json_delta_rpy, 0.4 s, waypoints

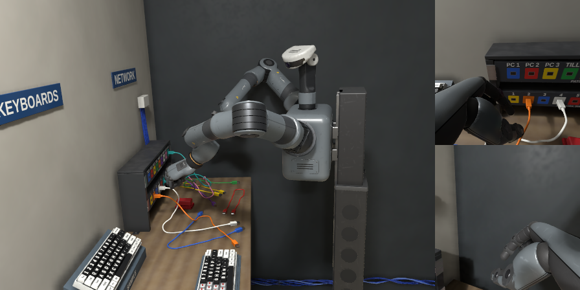R 511 -191 280, 67 -13 -73, 20 -91 35, 9, tips 26 28 124, 25 65 125, 6 44 75, -13 40 67. L 522 205 173, 28 -46 -84, -83 -56 3, 9, tips 25 -28 124, 25 -64 125, 6 -43 75, -13 -40 67. Base. Camera -73 1486 674, 30 -92 -25, -95 -30 -5

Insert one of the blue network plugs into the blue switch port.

{"right": {"position": {"x": -0.2, "y": 0.6, "z": -0.2}, "rotation": {"roll": -0.1, "pitch": -0.1, "yaw": -0.1}, "thumb": {"thumb_x": -0.1, "thumb_y": 0.1, "thumb_z": 0.0}, "index": {"index_x": -0.3, "index_y": 0.0, "index_z": 0.0}, "middle": {"middle_x": 0.0, "middle_y": 0.3, "middle_z": 0.3}, "ring": {"ring_x": 0.2, "ring_y": 0.3, "ring_z": 0.0}}, "left": {"position": {"x": -7.7, "y": -67.8, "z": -77.2}, "rotation": {"roll": -0.4, "pitch": 0.8, "yaw": -26.7}, "grip": 0.08, "thumb": {"thumb_x": 0.1, "thumb_y": -0.2, "thumb_z": 0.3}, "index": {"index_x": 0.0, "index_y": -0.8, "index_z": -0.5}, "ring": {"ring_x": 0.1, "ring_y": 0.0, "ring_z": -0.1}}}
